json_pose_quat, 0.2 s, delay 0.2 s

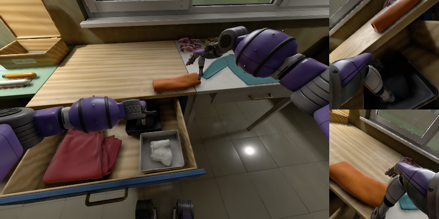R 703 -152 878, 0 18 -98, 95 32 6, 96, tips 16 -19 119, 21 110 123, 4 113 121, -12 114 118. L 536 117 697, 0 0 -100, -100 -9 0, 86, tips 15 3 125, 21 -100 126, 4 -97 125, -12 -97 122. Base. Head 0 53. Camera 184 0 1216, 61 0 -79, 0 -100 0
{"right": {"position": [0.703, -0.152, 0.878], "rotation": [0.054, -0.580, -0.810, -0.074], "gripper": 0.096, "thumb": [0.016, -0.019, 0.119], "index": [0.021, 0.110, 0.123], "middle": [0.004, 0.113, 0.121], "ring": [-0.012, 0.114, 0.118]}, "left": {"position": [0.536, 0.117, 0.697], "rotation": [0.001, -0.738, 0.675, 0.001], "gripper": 0.086, "thumb": [0.015, 0.003, 0.125], "index": [0.021, -0.100, 0.126], "middle": [0.004, -0.097, 0.125], "ring": [-0.012, -0.097, 0.122]}, "base": [0.000, 0.000, 0.000], "head": [0.000, 0.919]}

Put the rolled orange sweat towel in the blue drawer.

{"right": {"index": [0.022, 0.113, 0.121]}, "left": {"position": [0.530, 0.113, 0.740], "rotation": [0.007, -0.735, 0.678, -0.006], "gripper": 0.089, "thumb": [0.015, 0.006, 0.125], "index": [0.021, -0.100, 0.125], "middle": [0.004, -0.099, 0.125], "ring": [-0.012, -0.099, 0.122]}}
